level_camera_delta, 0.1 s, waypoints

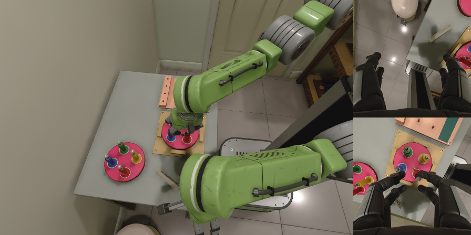R 19 567 302, -6 98 21, 97 1 26, 25, tips 19 -21 146, 18 20 146, -18 20 146, -18 -21 146. L 49 532 56, 1 100 0, -26 0 96, 126, tips 18 74 147, 18 -74 147, -18 -74 147, -18 74 147. Base. Camera 696, -1 86 51, 100 1 0

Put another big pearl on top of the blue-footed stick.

R508502502508476503501t500502500i500500500m500500500r500500500 L500500500500501501500 B500500500
